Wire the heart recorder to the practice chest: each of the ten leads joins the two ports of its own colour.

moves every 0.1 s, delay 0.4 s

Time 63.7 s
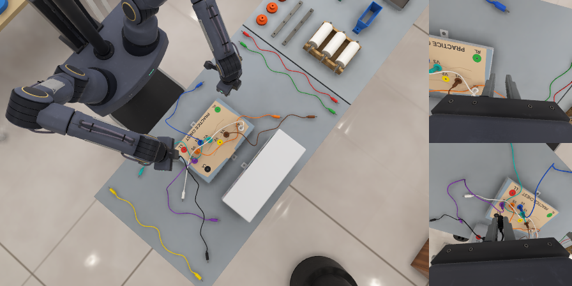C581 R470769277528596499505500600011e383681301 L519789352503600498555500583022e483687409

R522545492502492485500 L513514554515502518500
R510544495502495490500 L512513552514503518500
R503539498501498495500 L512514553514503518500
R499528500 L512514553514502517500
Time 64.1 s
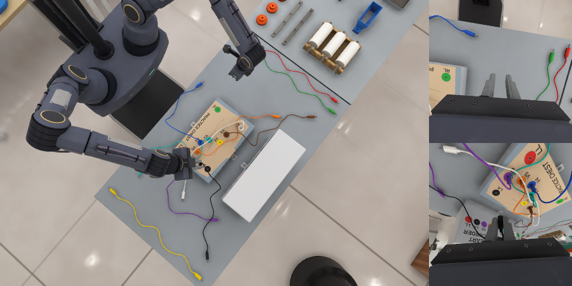C581 R491782270557581508486501599011e391697284 L525796377472594520559500581022e495698413

R499516501 L511513551513502516500
R499507500 L510511546511502513500
L508509536508502509500
L505506525
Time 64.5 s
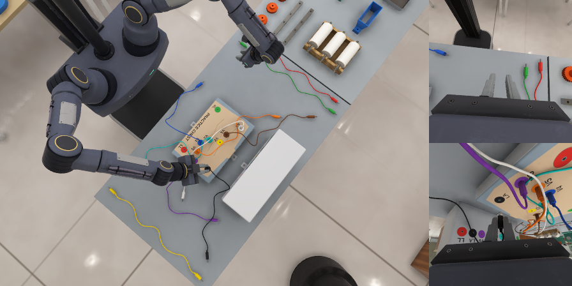C581 R495798269564576512482500598011e392710274 L531802399450578538561500579022e505712412

L503504514
L501501506
L499500501500500500500
L499499500
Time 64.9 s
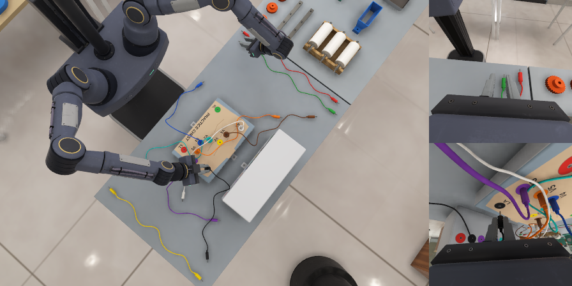C581 R495800269564576511482501598011e392712274 L535806415441565548563500578022e510723413

hold
hold
hold
R498499500 L498499499
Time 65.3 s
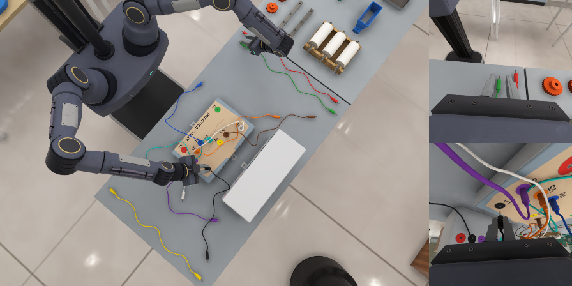C581 R495800269564576511482501598011e392712274 L535807416441565548563500578022e510724414

hold
R498499499
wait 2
R499500501
R499502501 L499504500
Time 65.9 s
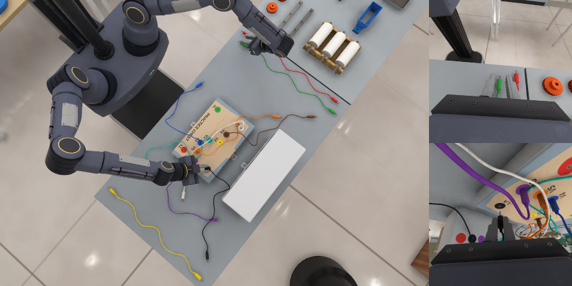C581 R494800269564576512482501598011e392712274 L535806416441565548563500577022e510724413

R499506502500500499500 L498512500
R499509501 L498519501501500500500
R499509500 L499523501
R499508500 L499521501
R499508501 L499513501
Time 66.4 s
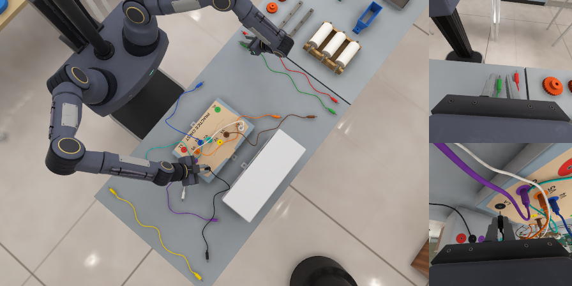C581 R494801269564576511482501598011e392713273 L535808416441565548563500577022e511725413

R499510500 L499506500500500500478
R499511500 L499502500
R500512500
R500515500
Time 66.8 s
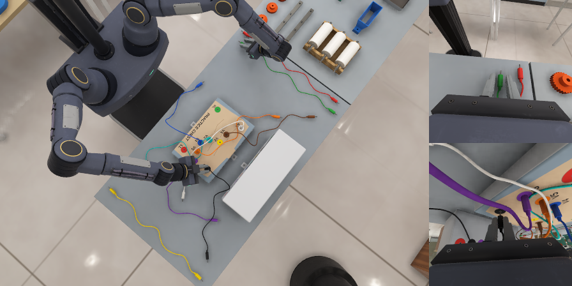C581 R494804269565575512482501598011e392715272 L535817416441564549563499577022e512731412

R500515500
R499512500
R499508500499500502500
R499502500
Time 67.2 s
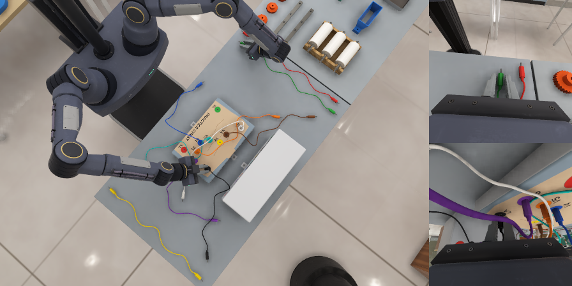C581 R494806269566574512482501598011e393717271 L535818416441564549563499577011e513732412

R499499500
hold
hold
hold
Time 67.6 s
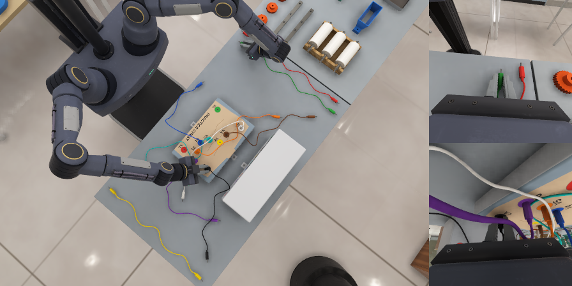C581 R494807269566574512482501598011e393717271 L535818416441564549563499578011e513732412

R499499500500500500511 L498494499
L496488497499500499500
L490479491496500496500
L484473484493500492500
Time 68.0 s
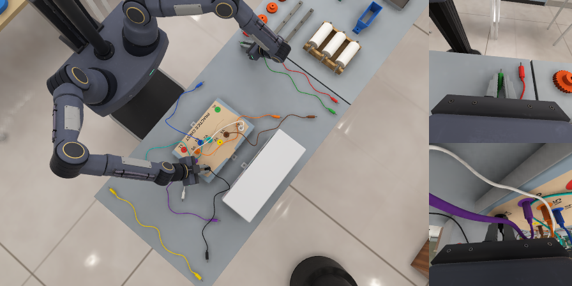C581 R494807269565575512481501598011e393716272 L535818416441564549563499577011e512732412

L476471475490500488500
R498498501 L471474469488500485500e473446514
R496494501 L469477466487500484500e469449516
R493488500 L467478465486500483500
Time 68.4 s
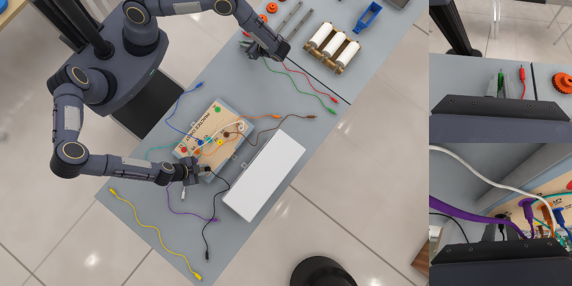C581 R494807269565575512481501598022e393716271 L533813414442566547563500577011e511726413

R487476498499501502500 L466479464486500483500
R481466496500503504500 L467479465486500484500
R474463495504506507500 L468479465486500484500
R466467494508508509500 L468479463485500483500
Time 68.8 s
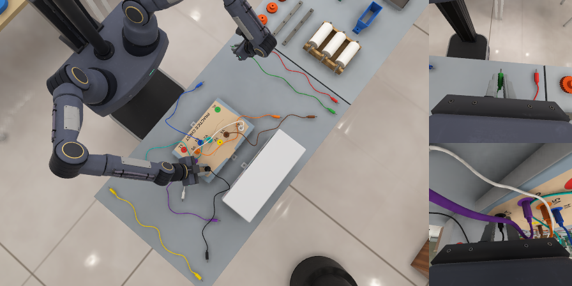C581 R493805269565575512481501598022e391714272 L521801400461586533564499577011e495697420

R460478491509510512500 L470479461485500483500
R455489490510511516500 L473479458485500483500
R454501490510510518500 L481481455485500483500
R453509489509509520500 L489483451485500482500
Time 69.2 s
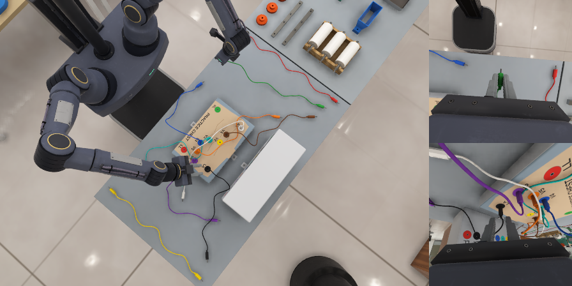C581 R486794268561578510486498599022e386704277 L509794387481597517563499577011e483686424

R451512489507508522500 L498485448485500481500
R451512489506508524500 L507489447484500481500
R451512489505508526500 L515498449484500481500
R452512489505508527500 L518507452484500481500
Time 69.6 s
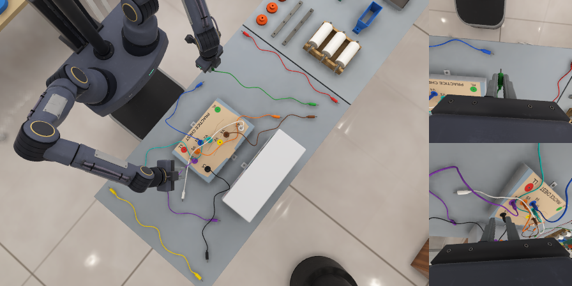C581 R466789263543589515505481598022e380695283 L497785367510599493563500577011e468677427

R458511491504507524500 L514516465488500485500
R463509493503506521500 L508522479492500490500
R467508494503505519500 L506525489494500492500e513514469
R462508493504506521500 L504530495495500495500
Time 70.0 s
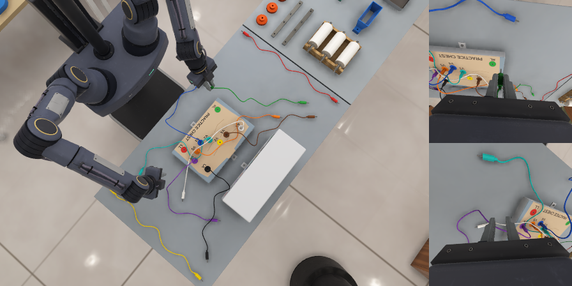C581 R445794258512597520524478594022e384695284 L501782345535589472563499577011e467676415

R456510491505508525500 L503533497497500497500
R452511489506510526500 L501525499
R452512490507511525500 L500514500499500499500
R451511490508511524500 L499506502499500500500
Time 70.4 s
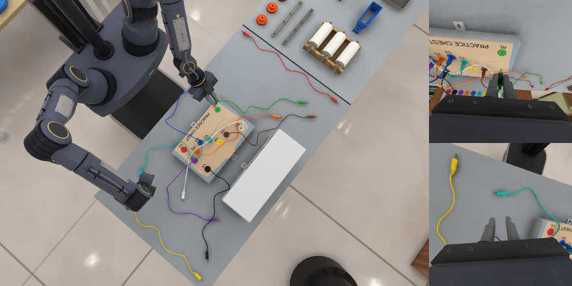C581 R430798255485595526539482590022e390699282 L504791335548579461564499577011e471681401

R453510491508511522500
R457509492507509518500
R464508493504506512500
R475505495502504507500
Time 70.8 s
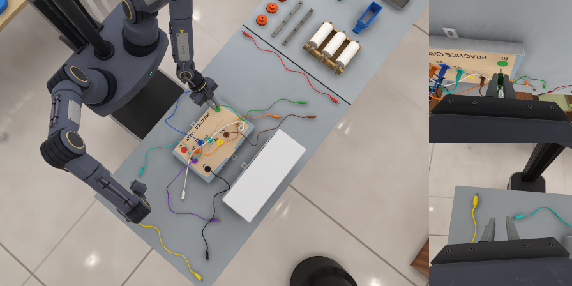C581 R410803250456581539557491582022e395711276 L504801335549577460564500577011e477687396

R485502498
R494501500499500501500
hold
hold
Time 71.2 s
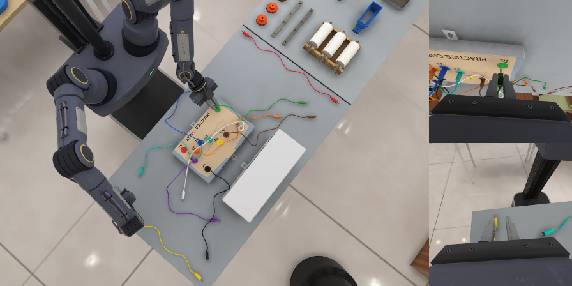C581 R393807247445565552568498574022e395720270 L504801335549578460564500577011e478687396

hold
hold
L500499501
R500499502 L501499502
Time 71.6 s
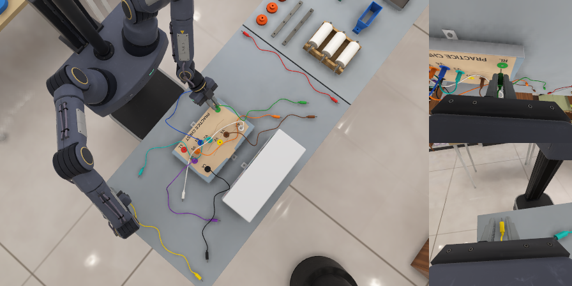C581 R391807246444565552568500573022e395720270 L504801335549578460564500577011e478687396

R501499502
hold
L500500502
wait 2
R499506502 L501502501
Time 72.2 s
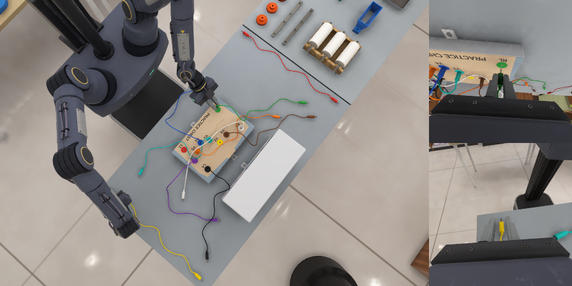C581 R391807246444565552568500573022e395720270 L505801335549578460564500577011e478687397

R498514502 L502506501
R498520502501500500500 L502508501
R499521501e500518493 L500509501
R500516501 L499508501
R500510501499500500478 L500509502
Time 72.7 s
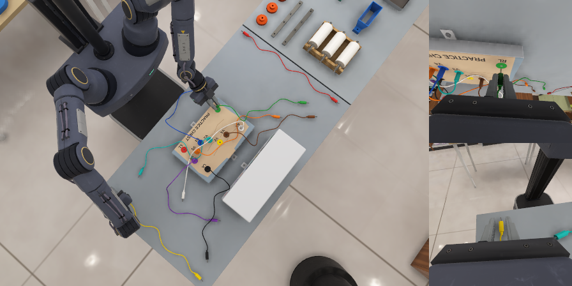C581 R391810247444565552568500573022e395722270 L505802335549577460564500577011e479688396

R500504501 L500509501
L500510501
L500512501
L500513501
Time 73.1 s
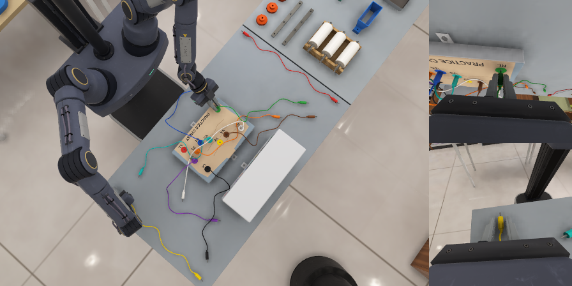C581 R391817247444564552568499573022e395727268 L505806335549577460564500577011e482691395

L500512501
hold
L500506501e498501496
L500501501e494496499
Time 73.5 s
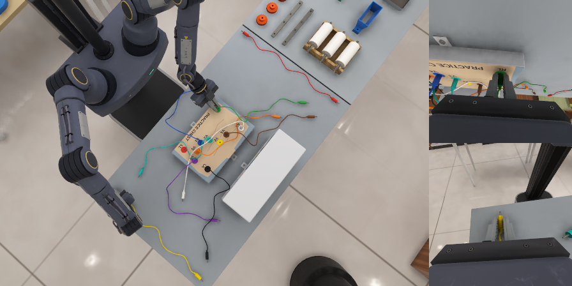C581 R390818247444565552568500573011e395728268 L505807335550576459564500577011e484693394

L500500501e495496499
hold
L500499501500500500500
hold
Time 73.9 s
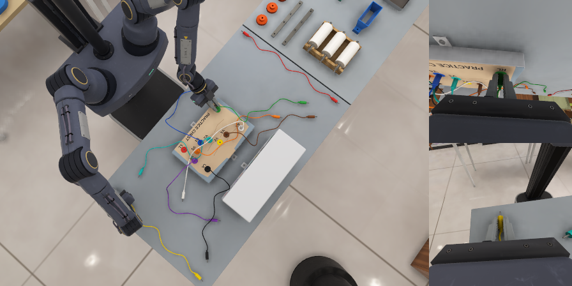C581 R391818247444564552568500573011e396728268 L505807335549577459564500577011e483692393

L500500501500500500511
R501494503
R503488504499501499500
R512480510497502496500
R522474517494503494500
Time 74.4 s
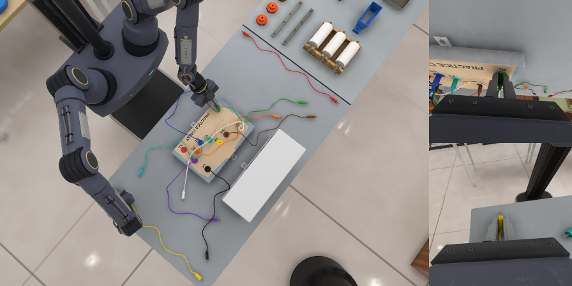C581 R391818246444564552568500573011e395728268 L505807335549577459564500577011e482692393

R533473524491504491500
R540477529489505488500 L499498502
R544480532487505487500 L498494503
R545481533486505487500 L496488505
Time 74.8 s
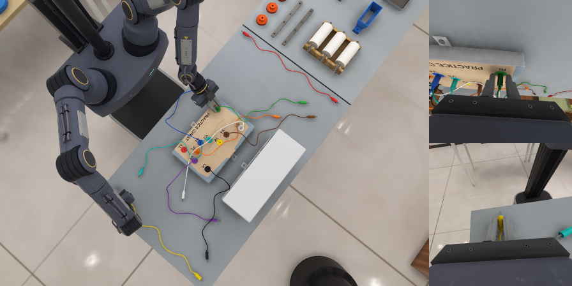C581 R393813248446567552569499572011e395722269 L506807335549577460564500577022e482692393

R546481534486506487500 L493476509501500502500
R544482532487506488500 L490466513502500503500
R534486526490504490500 L493470515503500505500e466472521
R522491517493503494500 L497482514503500507500e472481514
